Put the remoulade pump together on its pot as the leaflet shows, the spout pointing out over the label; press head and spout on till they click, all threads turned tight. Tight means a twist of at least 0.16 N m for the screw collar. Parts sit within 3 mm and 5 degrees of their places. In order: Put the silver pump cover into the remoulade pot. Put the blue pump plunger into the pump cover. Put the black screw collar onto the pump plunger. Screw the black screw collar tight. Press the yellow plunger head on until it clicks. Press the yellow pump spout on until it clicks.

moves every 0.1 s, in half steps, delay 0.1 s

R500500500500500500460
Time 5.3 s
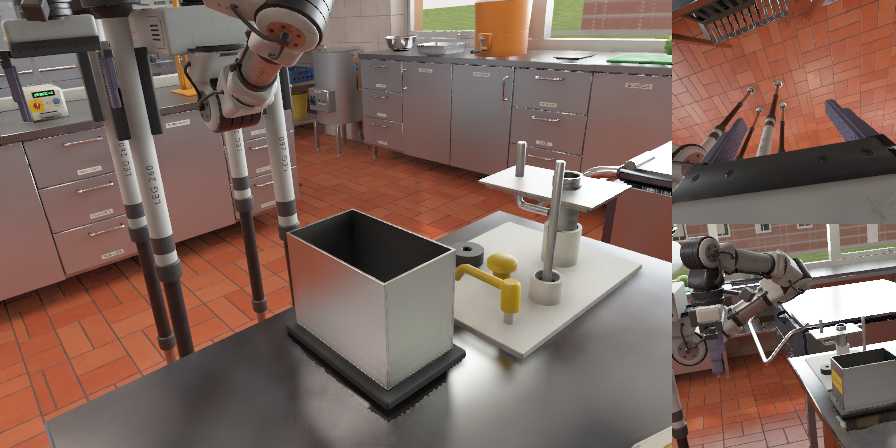C524 R402532435501600500418501443110e487501428

R508500499500498500460
R520502500500494500460
R542504499500488500500
R568508497500482500500
R588510495500476500471
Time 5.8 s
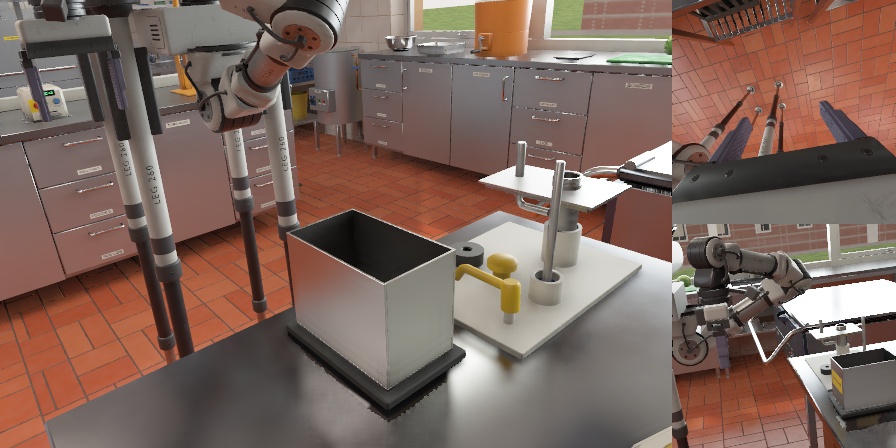C524 R409533435500600500422500438087e492503430

R602510495500474500500e592530567
R608510496500472500500e595514596
R608510496500470498500e592498621
R608510496500470498500e578498628
R608510496500470498500e564500630
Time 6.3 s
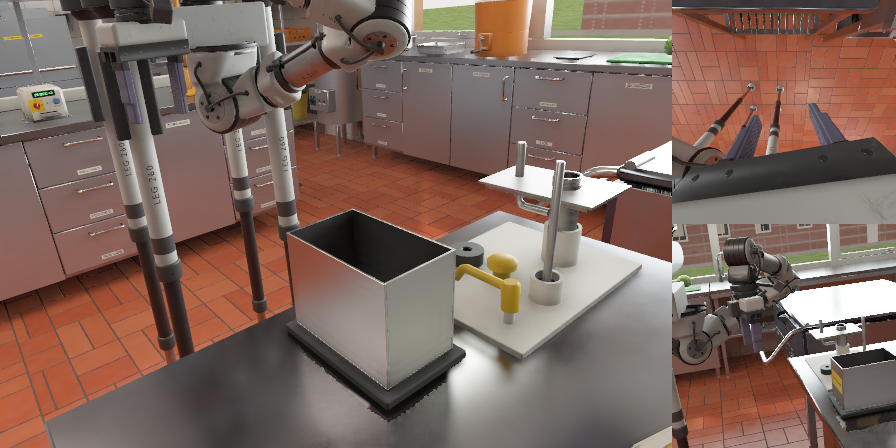C524 R440536434500600500443500418066e521508459

R610510494500470500500e551498635
R610510494500472500500e538504627
R608510496500472498500e525504618
R608512494500470498500e514504607
R608510494500470498500e503496602
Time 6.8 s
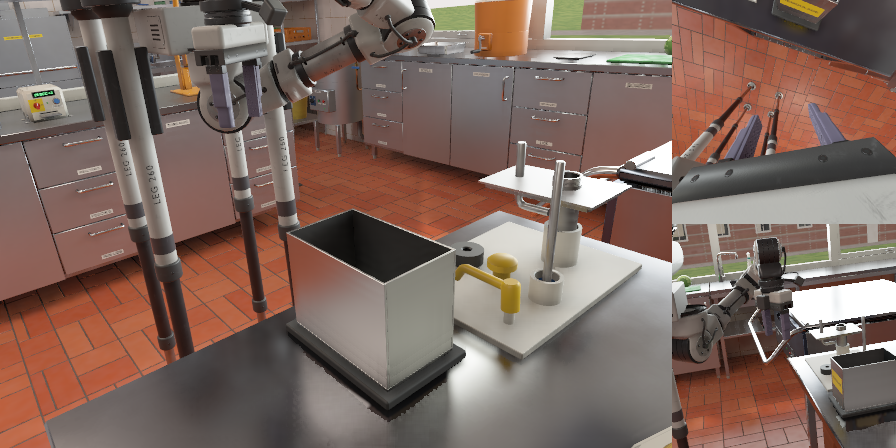C524 R467539433500600500465500406066e530509487

R608510494498470498500e498496591
R610510494498470498500e500510570
R610512494500470500500e498512555
R610512492500470500500e488490554
R608510494500472498500e487486544
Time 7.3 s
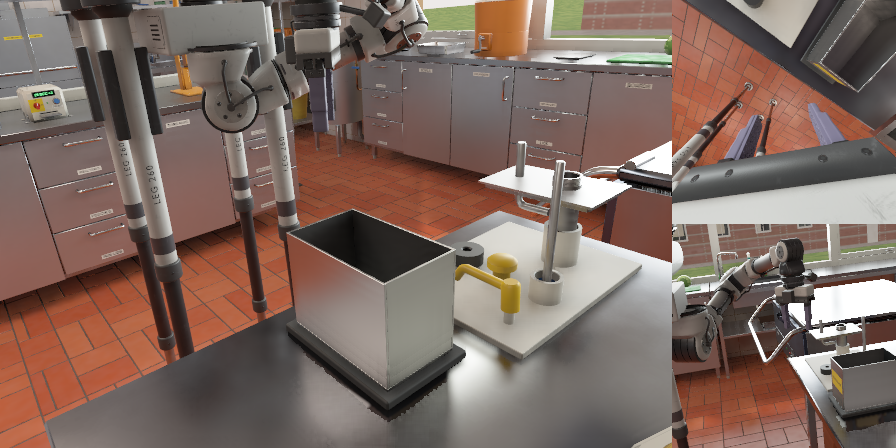C524 R498542432499600500493500400066e530511510

R608508494500472498500e495500527
R610510492498470498500
R610512492498470498500
R608510492500470498500
R608510492500470498500
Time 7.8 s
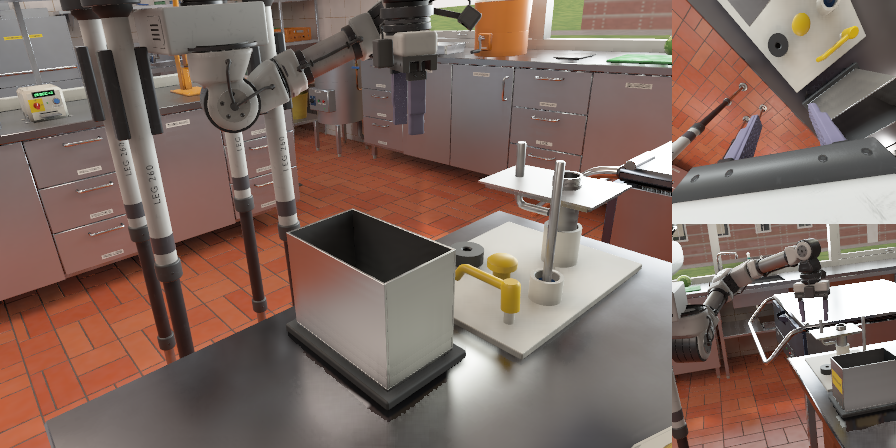C524 R531545431500600499524499403066e529512517

R610510492500472498500
R610510492500472498500
R608510490500470498500
R608512490498470498500
R610512490498470498500
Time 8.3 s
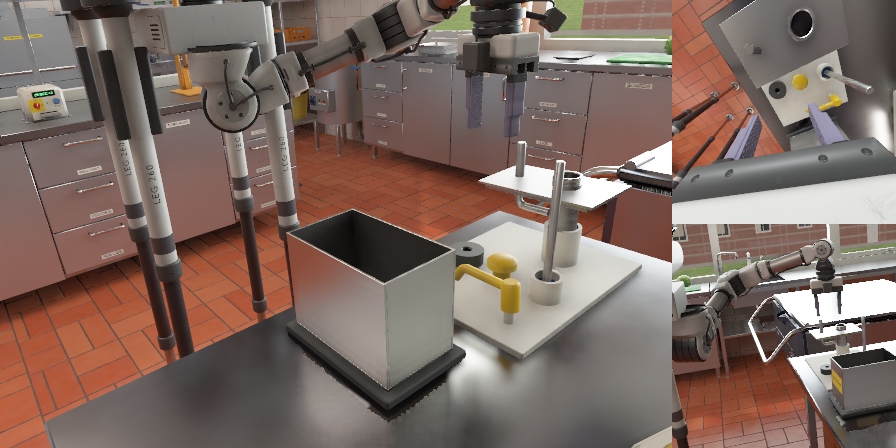C524 R557547430500600499547499412066e530513513

R604510491500472498500
R593508490500476498500
R572506492500480498500
R546506493500488498500
R523502493500494498500
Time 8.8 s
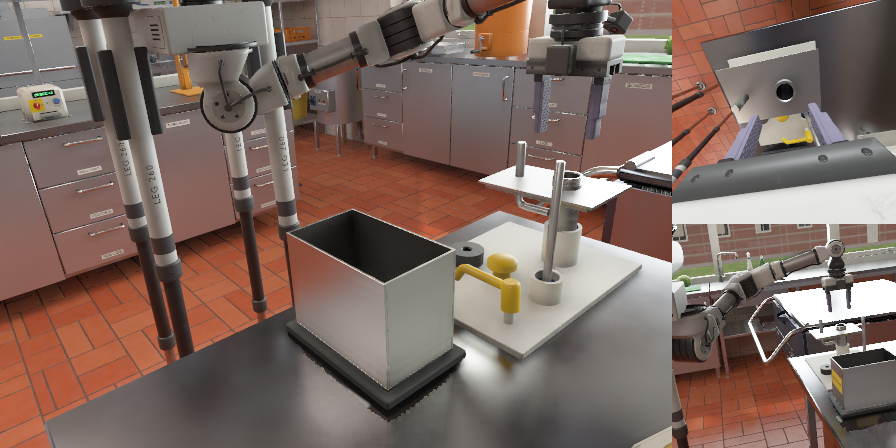C524 R583550429500600499566499425066e532515501

hold
hold
hold
R500502498
R500510500
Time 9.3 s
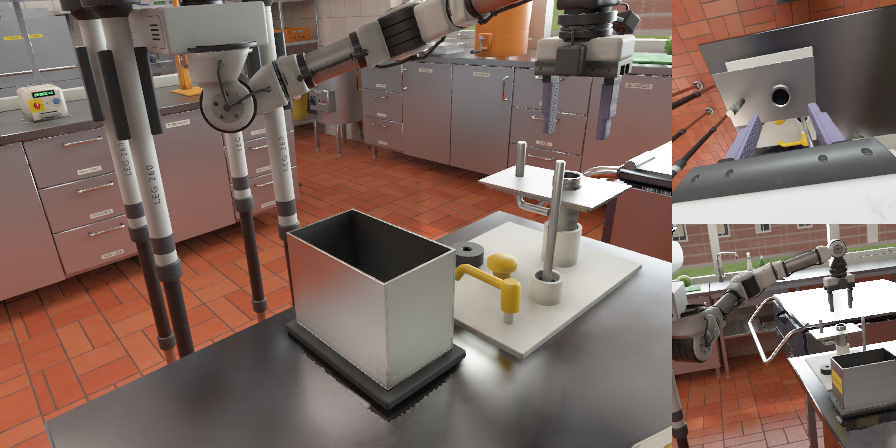C524 R584550429501600499567498426066e532515500

R500522502
R501540506
R501558506
R500566504
R500564504500498500500
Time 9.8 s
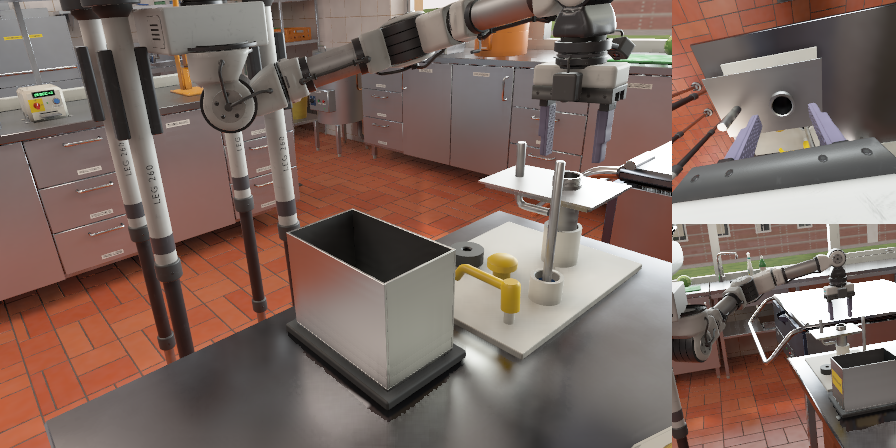C524 R584561430501600499567499426066e533519502

R500546502
R500528500
hold
R500504500
R500500500500500500460
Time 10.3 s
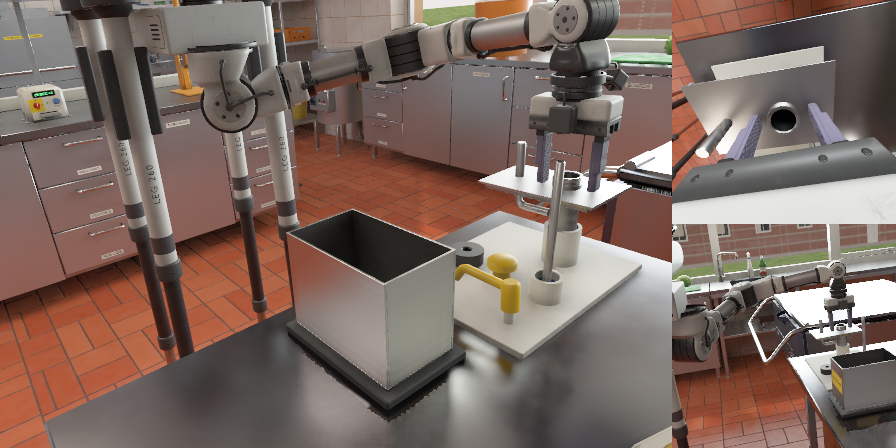C524 R584570430501600499568498427066e534525505

R500500500500500500460
R500500500500500500460
R500500500500500500460
R500500500500500500460
R500500500500500500490
R500500500500500500490
R500500500500500500490
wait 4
R500488500
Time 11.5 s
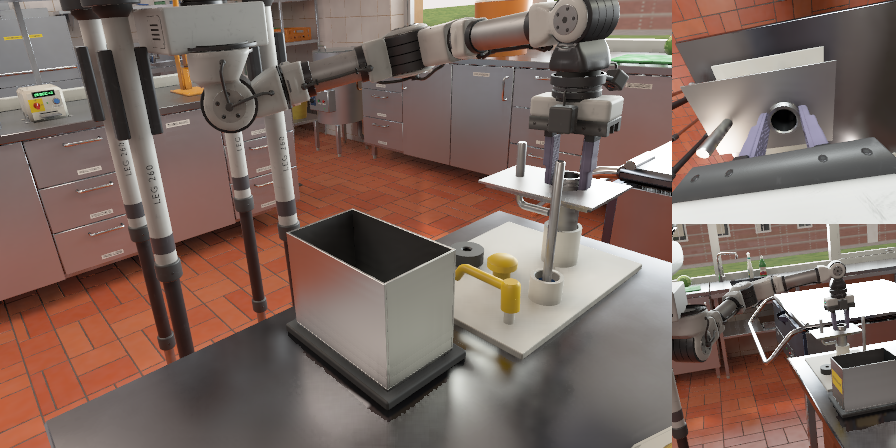C524 R584570430501600499568498427041e534525505

R500474500
R500446500
R498422500
R498408500
R494408497502500498500
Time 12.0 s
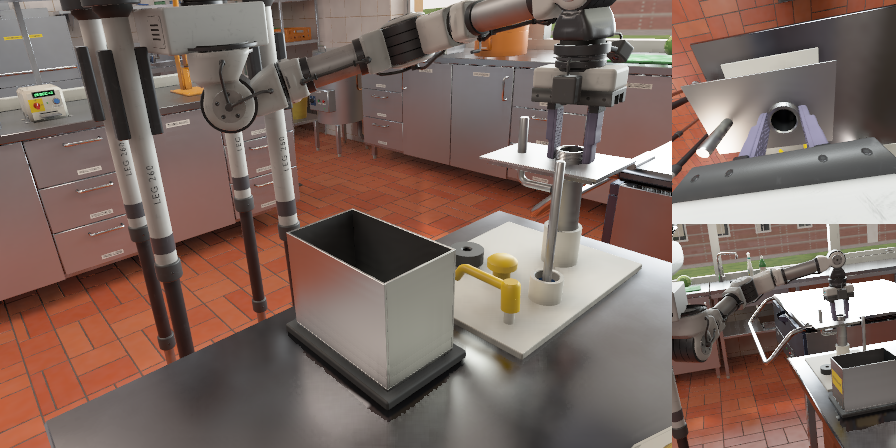C524 R584557430501600499568499427041e533520503

R476412484
R454420469
R433438455500500498500
R420456448
R416466445
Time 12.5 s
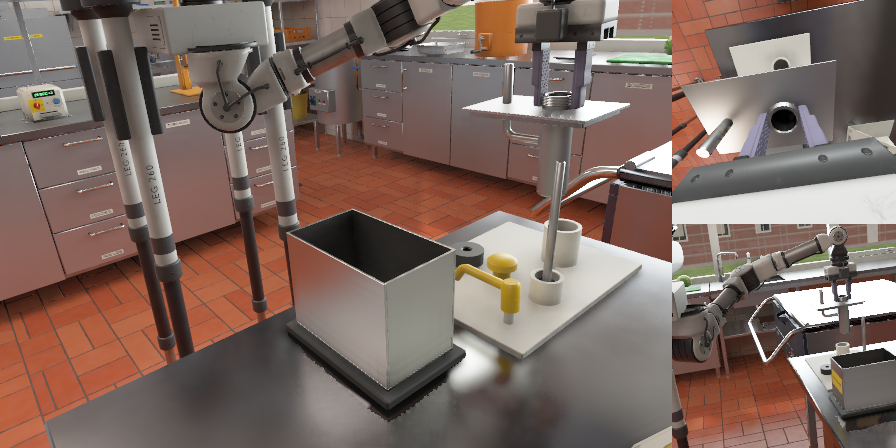C524 R570536421503600499568497427040e530507497

R413466443
R413466443502500500500
R414466445502500498500
R416466445
R416466445
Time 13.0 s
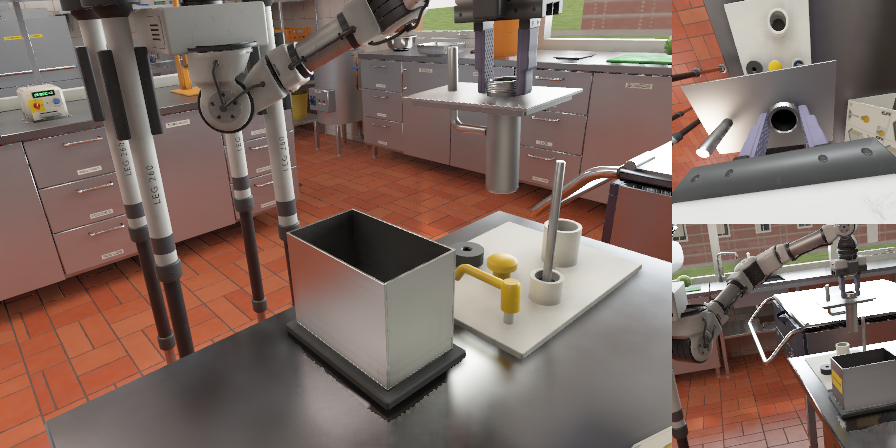C524 R547528405504600500568497427040e526501487

R413468443
R413468443500500498500
R413470443
R416474445
R422496448
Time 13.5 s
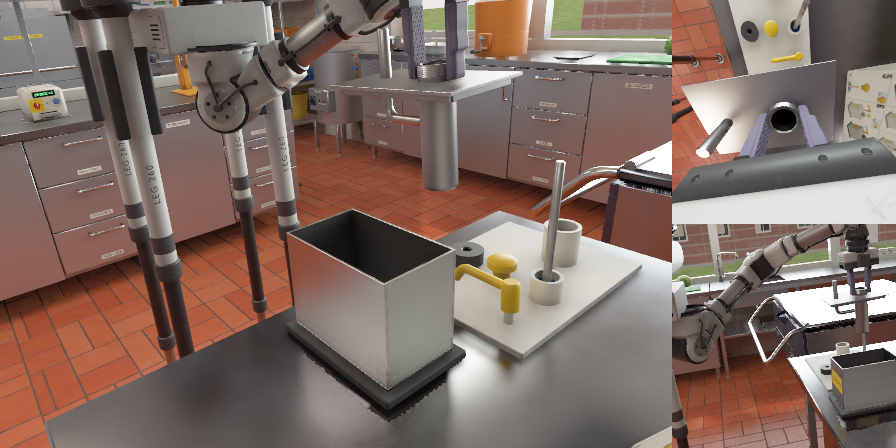C524 R523520389505600500568497427040e519495472

R431524455502500498500
R450556467
R470582481
R487598493500500500500
R496600498
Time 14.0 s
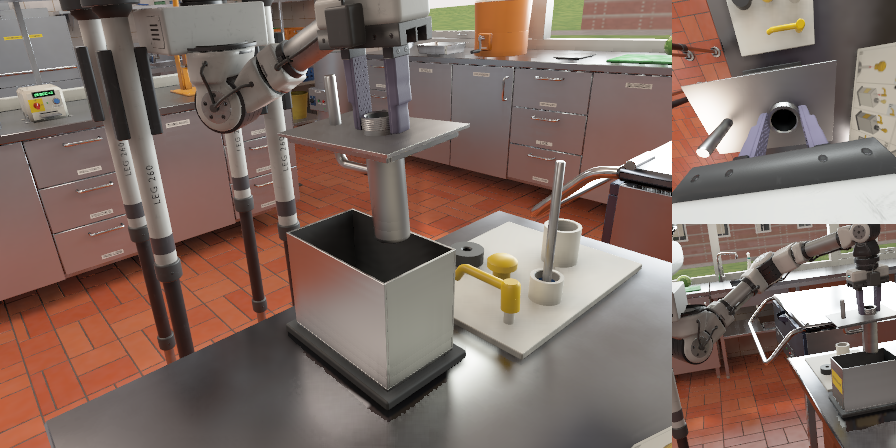C524 R511538381507600501568496427040e521501467

R500592502
R500578502502502500500
R500554502
R500530502
R498512502
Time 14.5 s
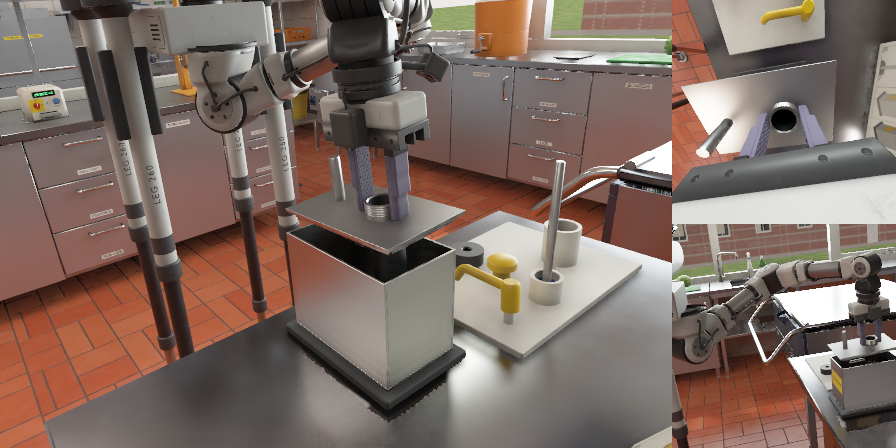C524 R512557381508600501568496426040e525508468

hold
hold
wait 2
R500504498
R497514494
R495518492
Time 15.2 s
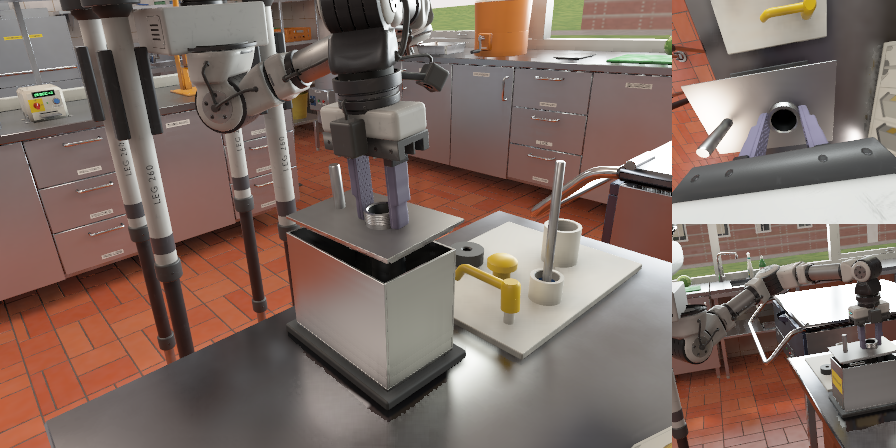C524 R511560380507600501568496426040e525510467

R493514495502498500500
R492506499
R490500501500500502500
R494502503499500506500
R498506500499500508500
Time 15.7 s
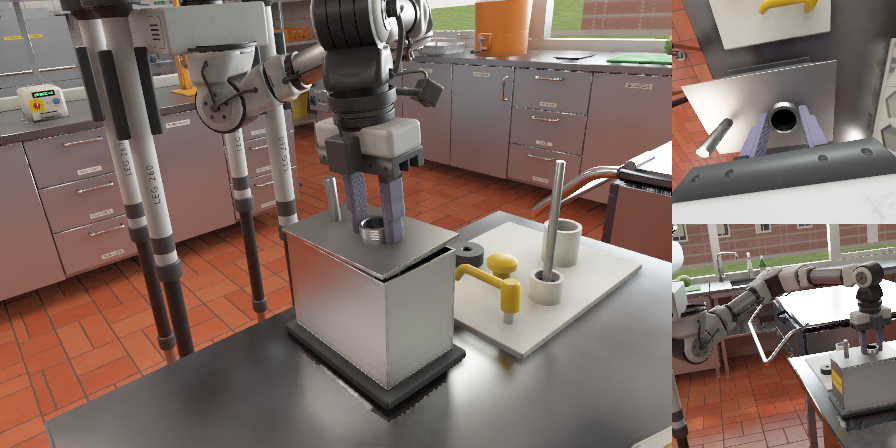C524 R510563380506600501568497427041e525512467

R500506500501500508500
R500506500501500508500
R502506500499500506500
R502504500
R502502500
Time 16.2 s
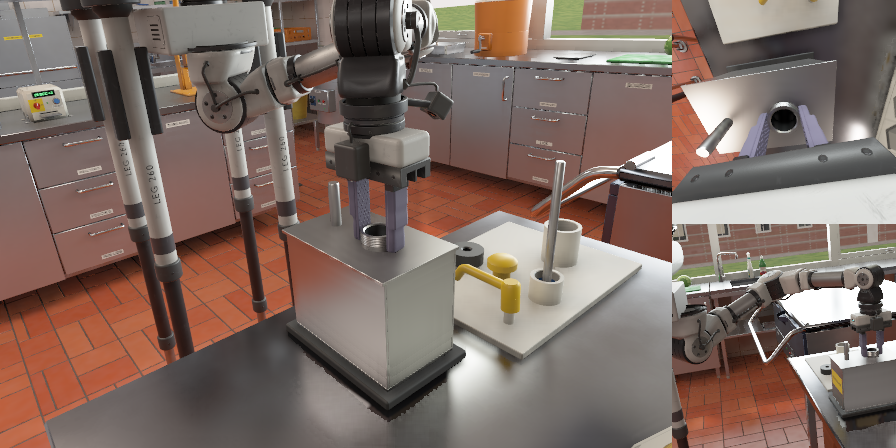C524 R510565380500600501568500427040e527514467

hold
hold
R502506500500500500521
hold
hold
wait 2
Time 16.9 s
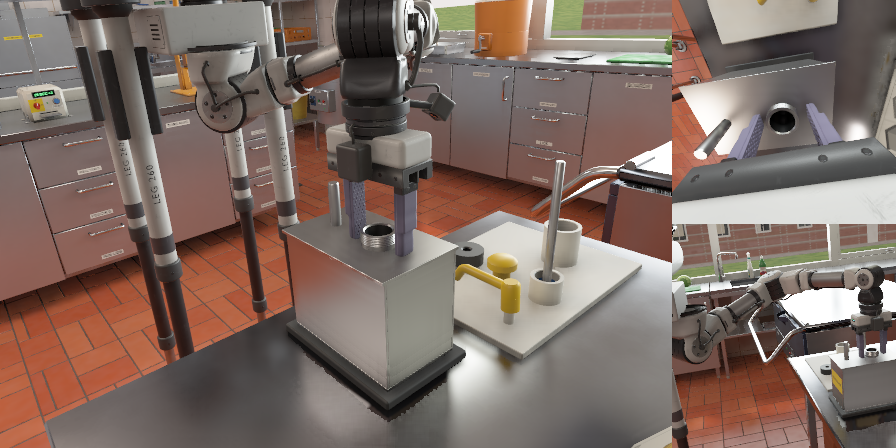C524 R510565380500600501568501427061e527515467

hold
R500496500
R500488500
R502470502500500498476
R504450504
R519448508
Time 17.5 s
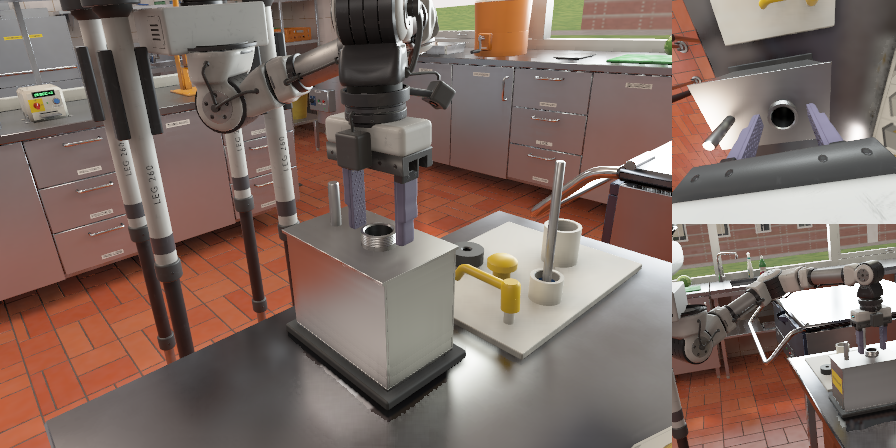C524 R511560380501600501568500427061e526513467

R542460516
R565476525
R582486531
R590490535
R592492536
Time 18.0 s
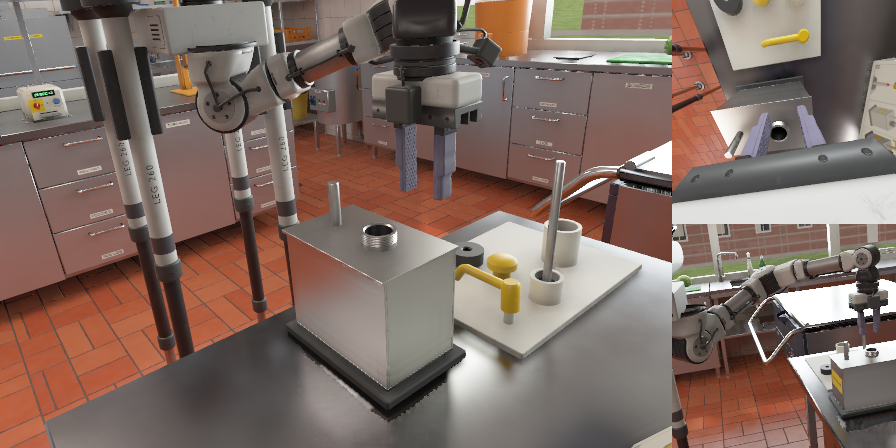C524 R526552386500600501568500427037e527510473

R592492536
R595492538
R595492538
R592492536
R586492533
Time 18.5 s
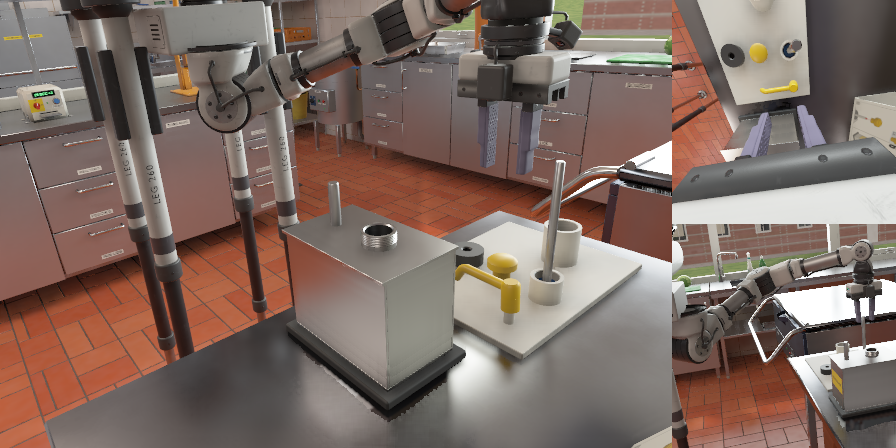C524 R554549397500600500568500427037e530512481

R576494530
R559496524
R540496516
R521498508
hold
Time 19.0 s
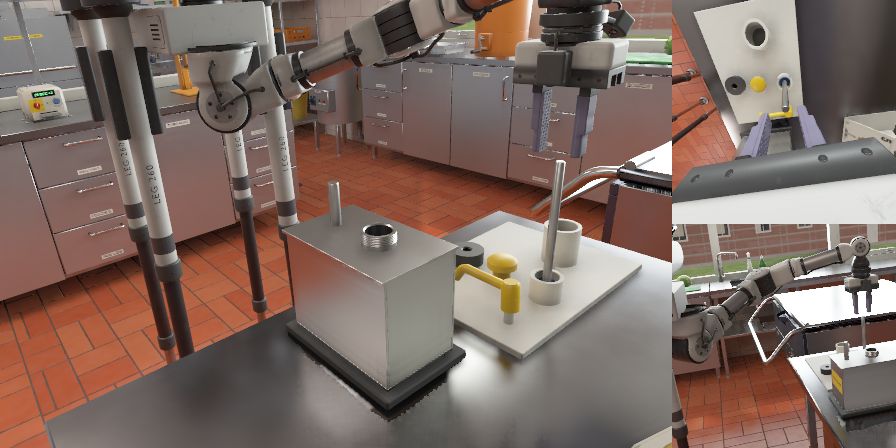C524 R568548403500600500568500427037e530512481

hold
hold
R500508500
R502518498
R502538498
R500554498
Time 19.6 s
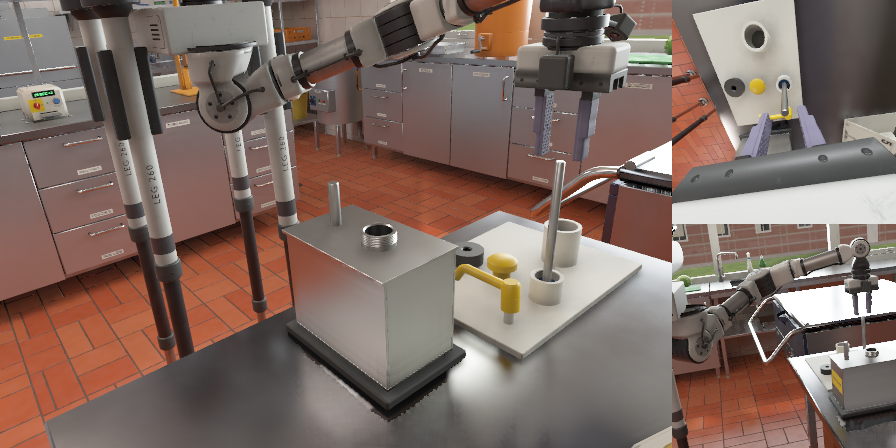C524 R569550403500600500568500427037e530513481

R500560500
R500556500
R500542500
R500526500
R500512500
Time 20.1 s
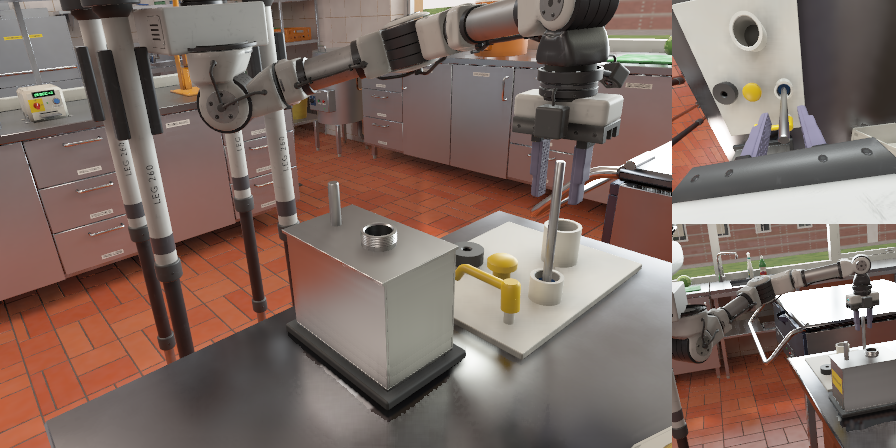C524 R569565403500600501568500427037e533520484

hold
hold
R500500500500500500462
hold
hold
hold
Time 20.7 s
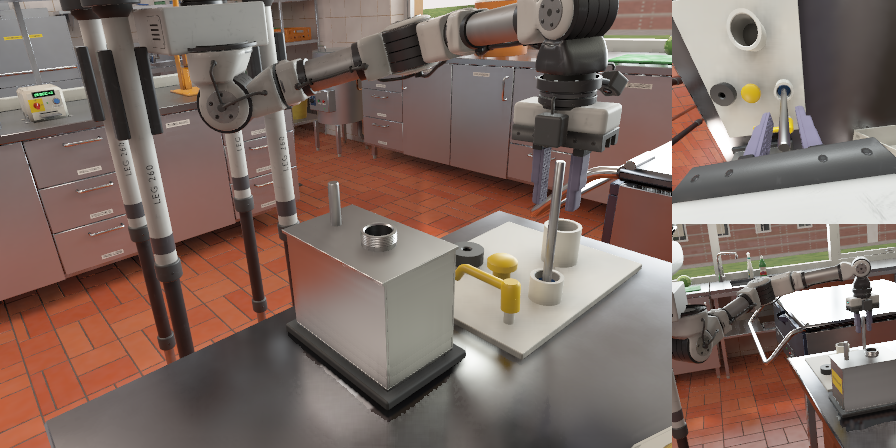C524 R569566403500600501568500427018e533520484

hold
hold
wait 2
R500486500
R500470500
R500446500
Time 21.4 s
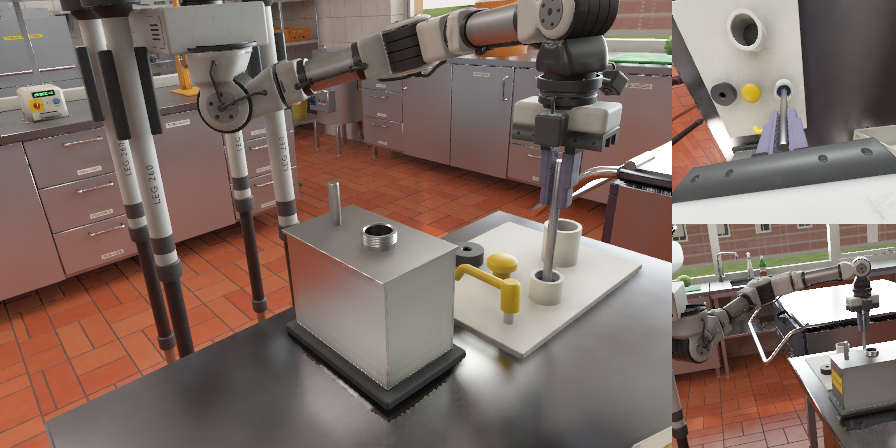C524 R569565403500600501568500427011e533520484

R498426500500498500500
R487412495500490500500
R473408491502482500500
R447418480500478500500
R424434470500476500500
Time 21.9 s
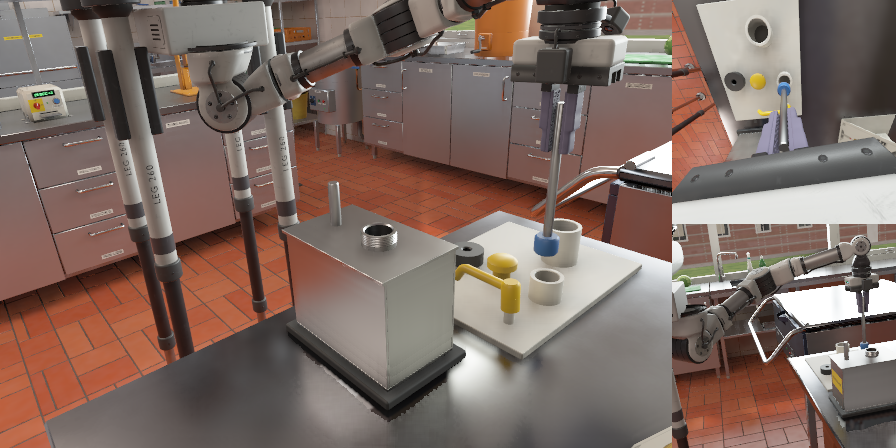C524 R564543401500600501575501434011e528508479

R412446465500476500500
R408454464500478500500
R406458464500478500500
R406458464500478500500
R406456464500478500500
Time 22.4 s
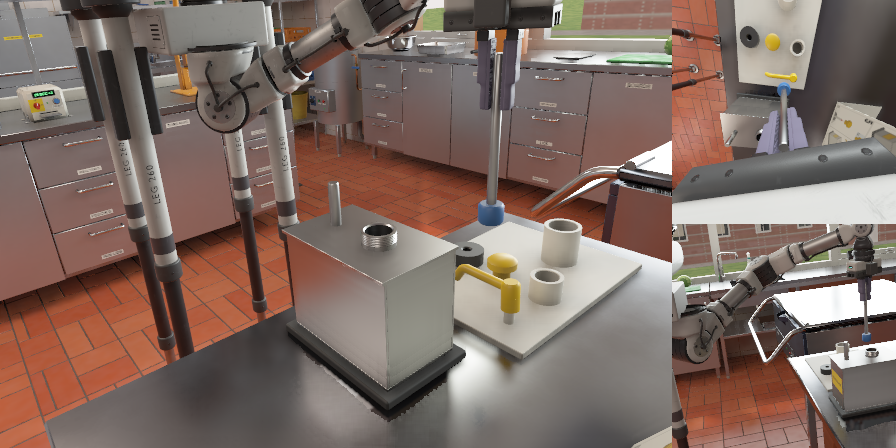C524 R540529392501600501588500452011e522499473

R406456464500478500500
R408458464498478500500
R414464467498480500500
R431484473500482500500
R452506481500482500500e496510478
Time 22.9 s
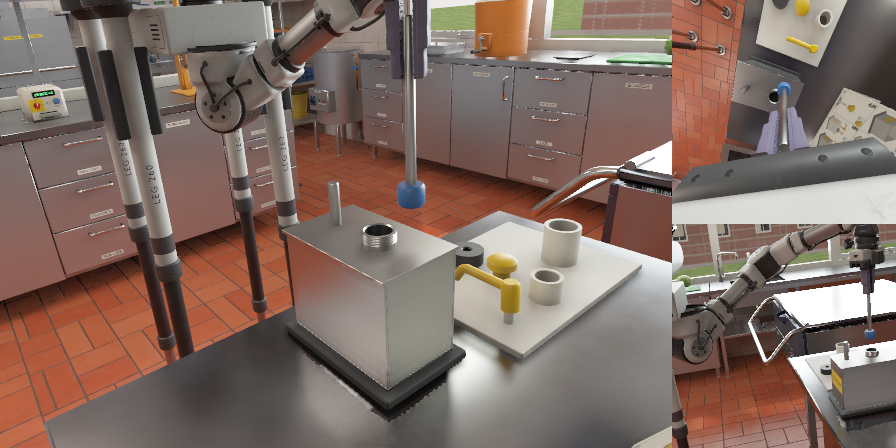C524 R515518382501600501595499470011e514492465

R473522489500486502500
R491526495500492502500
R498516500
hold
hold
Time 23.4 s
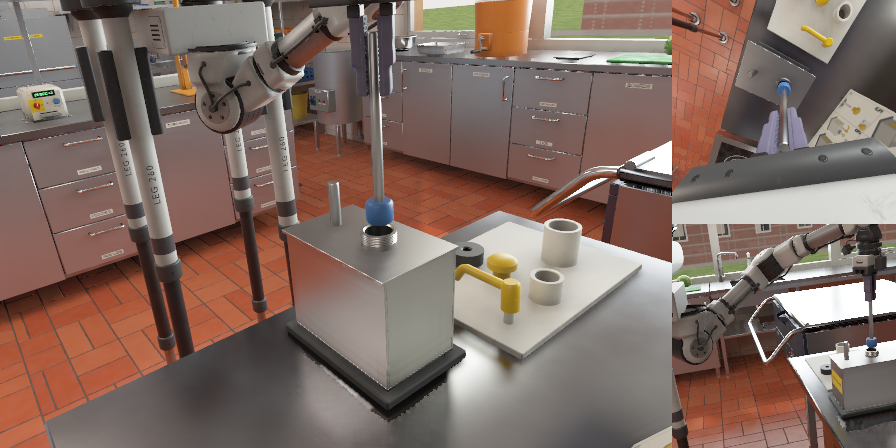C524 R510523380500600501598500479011e516495463

hold
R500508498
R500518498
R500528500
R500534500
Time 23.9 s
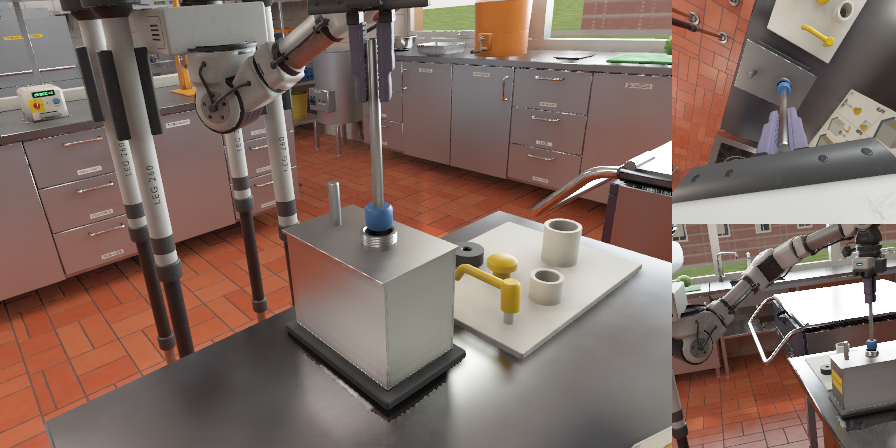C524 R510525380500600501598500479011e516496464

R502548500
R500562500
R500578500
R500588500
R500584500
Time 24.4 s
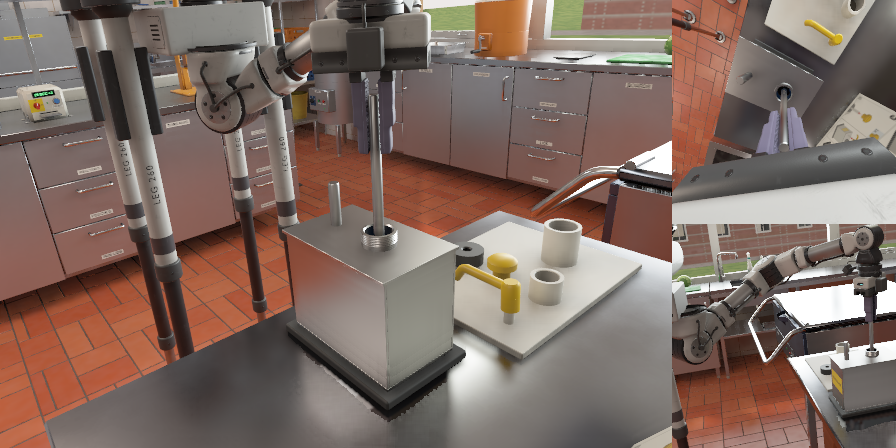C524 R510543380500600501598500479011e522504466

R500572500
R500552500
R500536500
R500524500
R500518500
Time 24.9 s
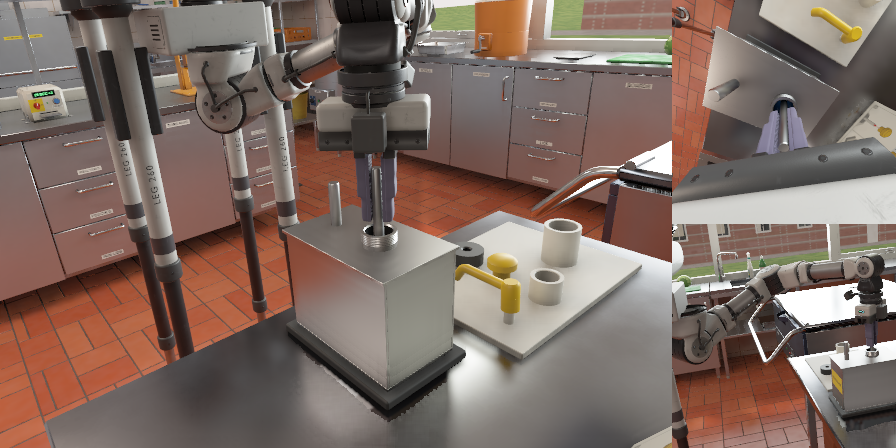C524 R510559380500600501598500479011e525510467

hold
hold
R500504500500500502524
hold
R500504500
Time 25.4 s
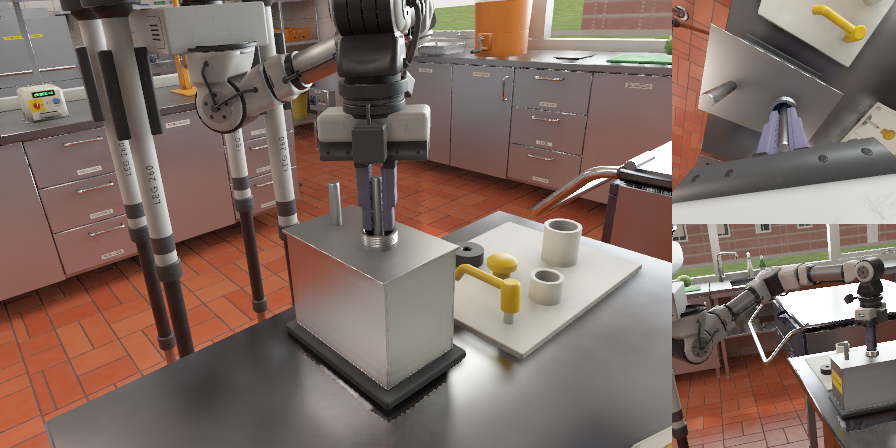C524 R510560380500600501598500479011e525511467

hold
hold
hold
R500498500
R500488500
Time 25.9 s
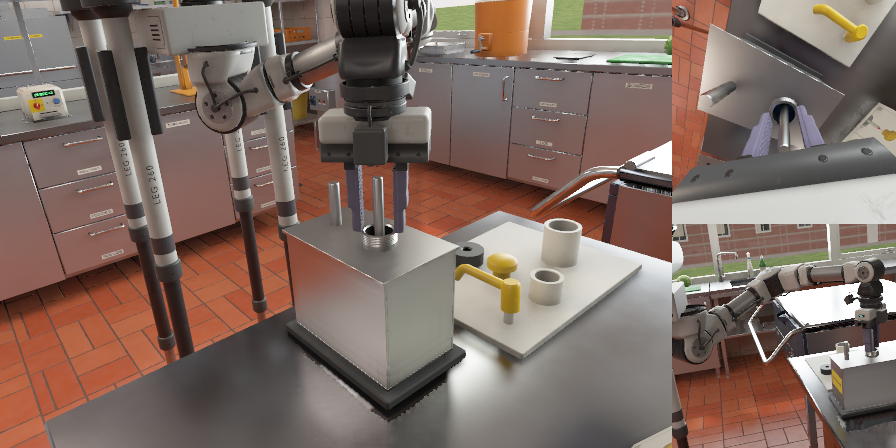C524 R510560380500600501598501479035e525511467

R500472500
R500448500
R500428500500498500538
R500418502500490500500
R505424508500480500500
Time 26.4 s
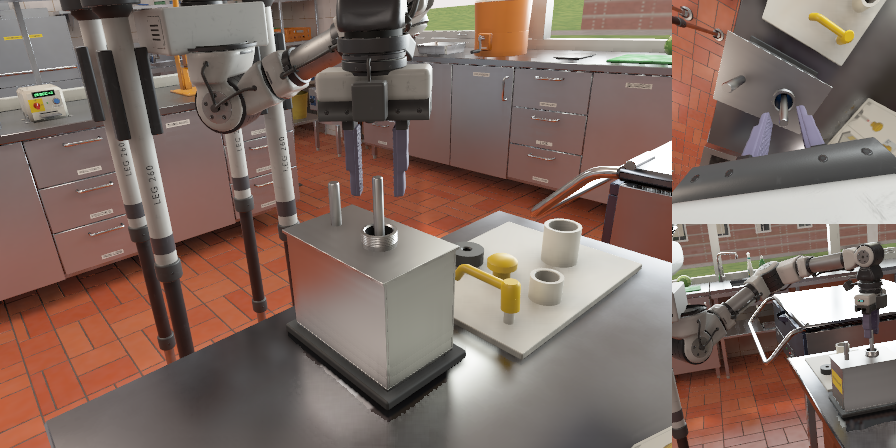C524 R510545380500600501598501482035e522504467

R512448515500474498500
R519480526500470500500
R531516541500466500500
R540542552500464500500
R545558560500464500500e533530565
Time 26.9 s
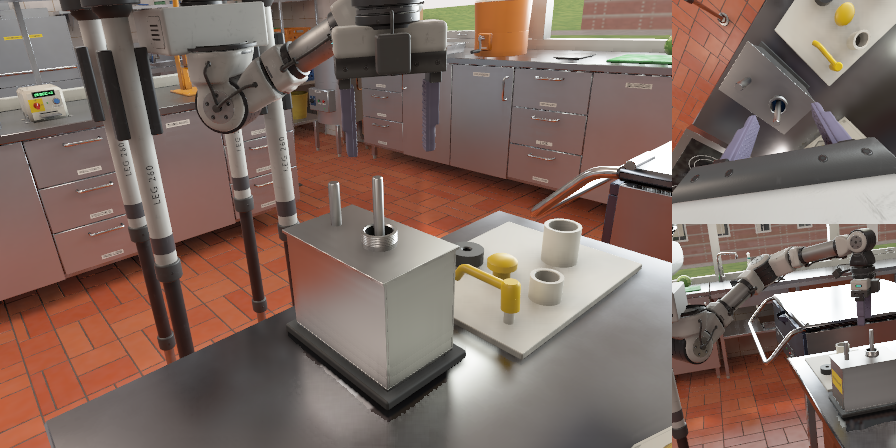C524 R517542389500600501599500512073e524501476

R545564564500464500500e535546565
R545566564500462500500e529542567
R547564563500462500500
R547564563500464500500
R545566564502464500500
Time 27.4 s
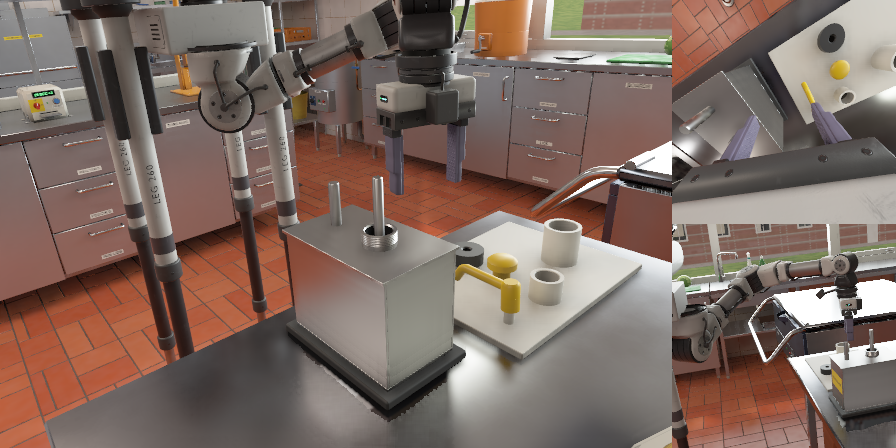C524 R529560406500600500589500546073e531511495

R545566564502462500500
R547564563500462500500
R547564563500464500500
R545564562500464498500
R542562558500466498500
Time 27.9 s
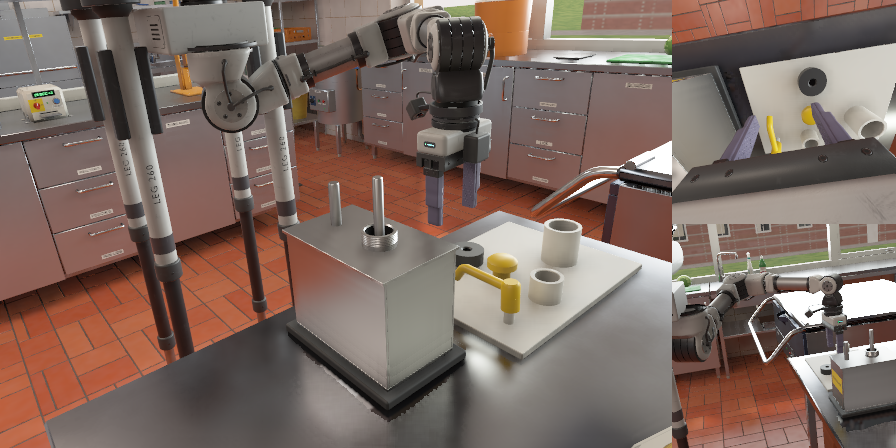C524 R542578424500600501567499574073e532517512

R538554552500468500500
R528538539500478500500
R517524524500486500500
R507510511
hold
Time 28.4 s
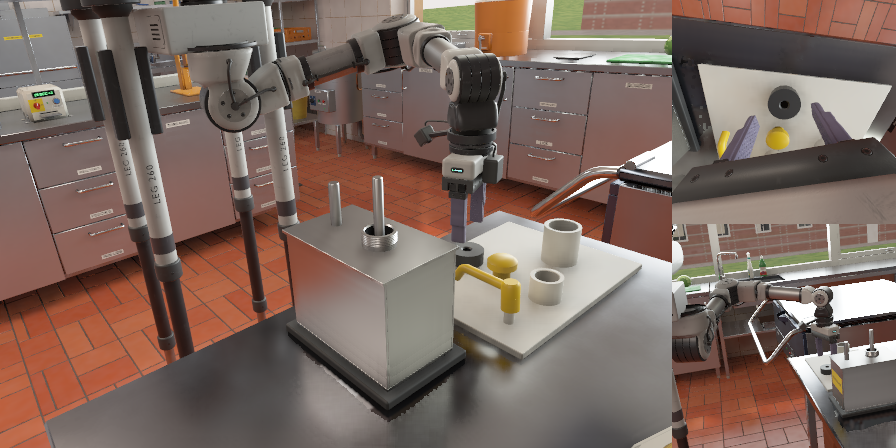C524 R548588433500600501552499585073e531521520

R500500500
hold
R500502500
R500510500
R498522498
R498542498
R500554500
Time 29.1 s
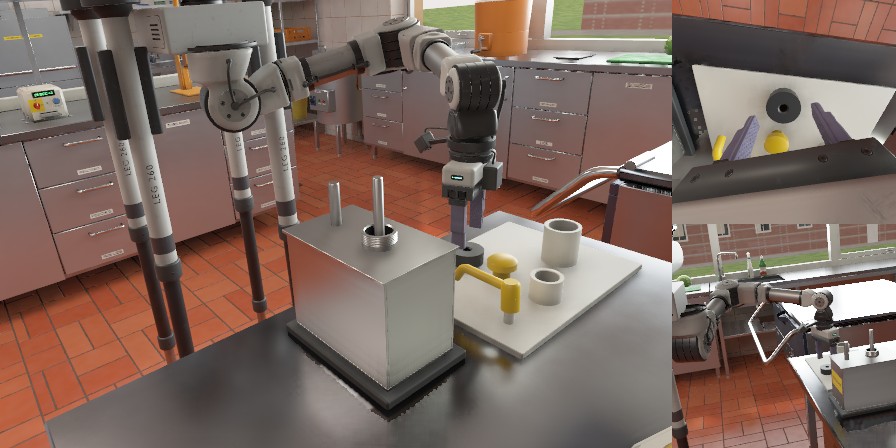C524 R548593433500600501553499585073e532523520

R500546500
R500530500
R500516500
hold
hold
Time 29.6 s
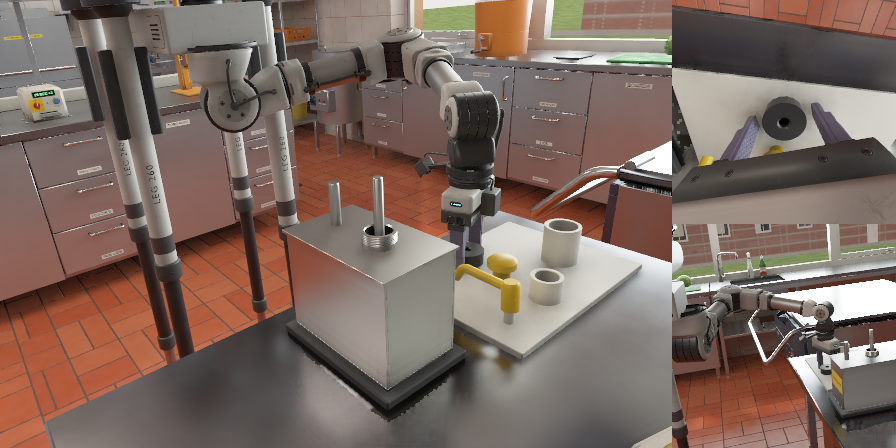C524 R548600433500600501553499585073e532527519

R500498500500500500460
R500498500500500500460
R500500500500500500460
hold
R500500500500500500460
R500500500500500500490
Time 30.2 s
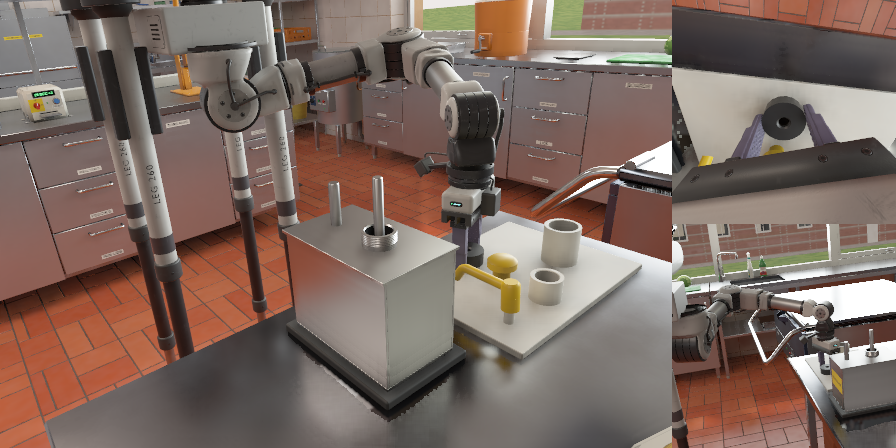C524 R548600433500600501553499585053e532527519

R500500500500500500490
R500500500500500500490
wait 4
R500490500500498500500
R500476500500494500500
R500452502500486500500
R498430500500478500500
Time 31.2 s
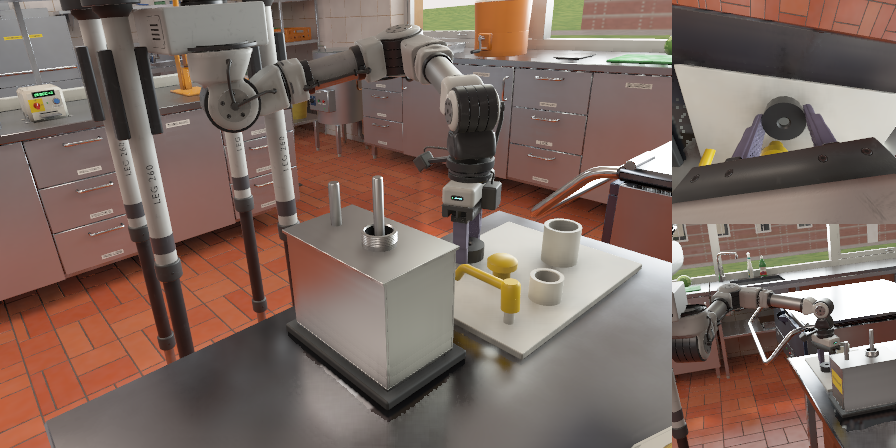C524 R548597433500600501550499587053e532525519

R495416494500472500500
R493412489500468500500
R486414479500466500500
R476420468500464502500e495466472
R469428457500464502500e504490461
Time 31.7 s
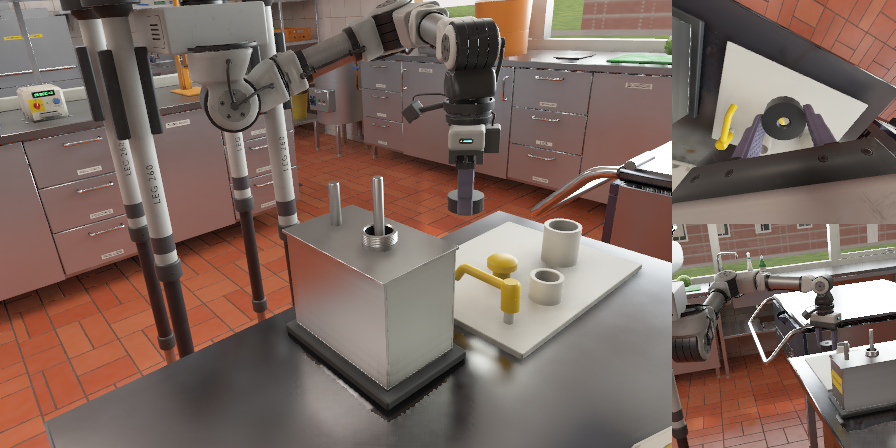C524 R545572428500600501519499598053e529512516

R464434450500466500500e505488453
R457442440500466500500e498470442
R451446433500466500500e499478436
R448448429500466500500e502494427
R448450429500466500500e496484424
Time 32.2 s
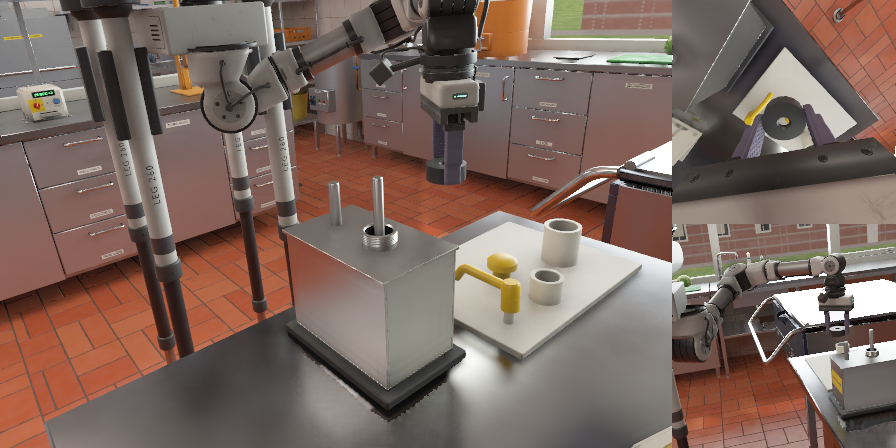C524 R534557414500600501489499599053e529508504

R448452429500466500500
R448450427500466500500e483476421
R448450427500466500500e485492417
R448450429500466500500e477486420
R451454433500466500500e470476427
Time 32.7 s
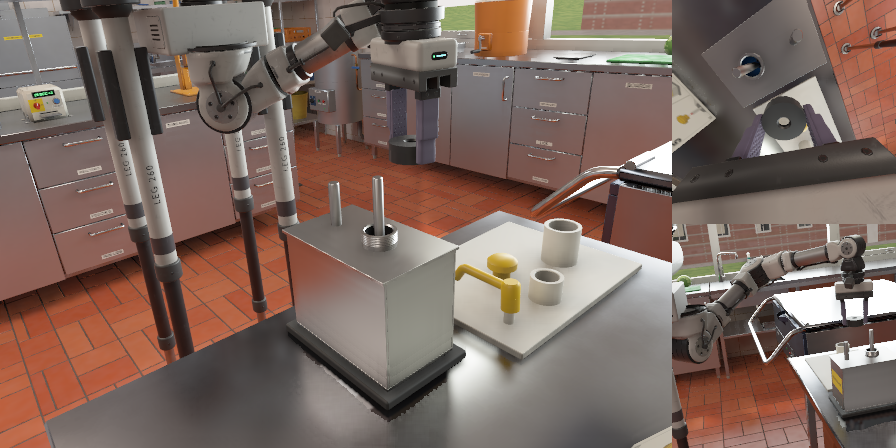C524 R519541392499600502455498589053e525502478

R455462438500468498500
R467484451498472498500
R478510468498476500500
R490522485500480500500
R495522494500488500500
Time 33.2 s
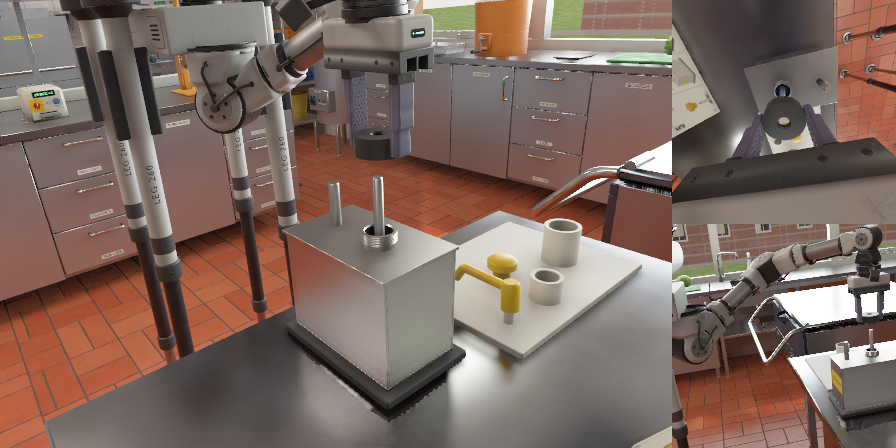C524 R511539380500600502434499575053e519499467

R498514498500494500500
hold
hold
hold
R500508500
R498520498
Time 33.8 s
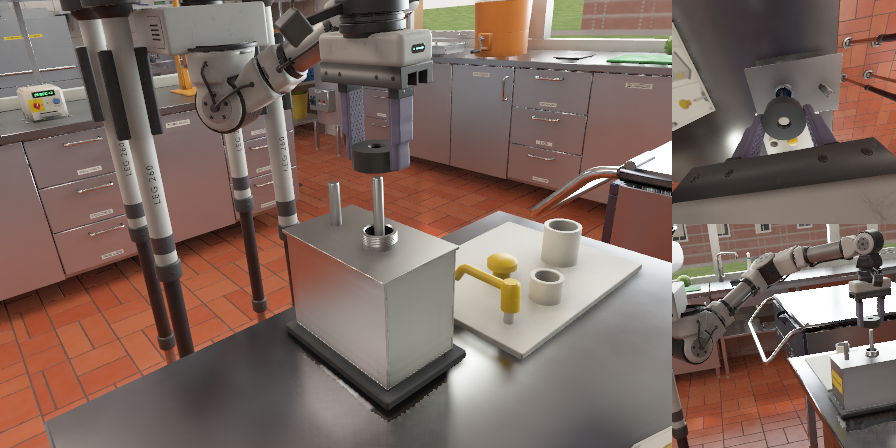C524 R510542380500600502432499573053e520500467

R498528498498500500500
R498532498
R500534500
R500536500
R500542500
